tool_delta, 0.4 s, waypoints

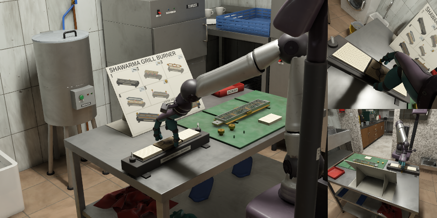R -19 684 1466, 0 100 0, -69 0 72, 73, tips 15 3 124, 24 91 125, 6 91 125, -10 40 67, -22 39 60. Base. Camera 751, -2 36 93, 100 5 0

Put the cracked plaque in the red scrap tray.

R500500504500500500485t500510500i500490500m500491500r500500500l500500500 B500500500
